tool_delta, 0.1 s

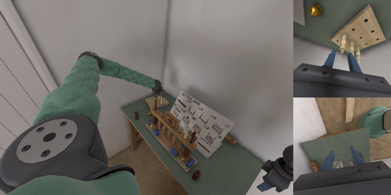R 485 592 177, 0 100 0, -82 0 -57, 50. L 133 693 915, 30 85 43, -82 0 57, 38. Base. Camera 835, 0 62 79, 100 0 0

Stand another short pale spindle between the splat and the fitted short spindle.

R500500500 L500500503 B500500500
